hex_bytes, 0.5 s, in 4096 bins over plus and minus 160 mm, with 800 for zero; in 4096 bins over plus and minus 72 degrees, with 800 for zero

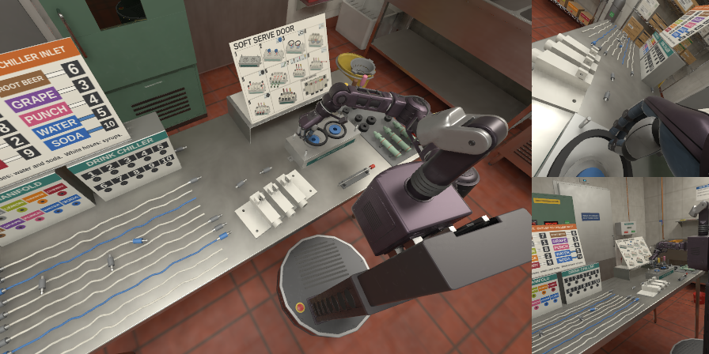R 183 765 646, 0 100 -1, -96 0 -29, 2, tips 13 31 104, 21 46 105, 6 46 105, -8 36 47, -18 35 43. Base. Camera 1703, 3 86 52, 100 -4 0

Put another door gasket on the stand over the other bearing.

76A7D09108057F6801FFF800800800800800800800800800800800800800800800800800800
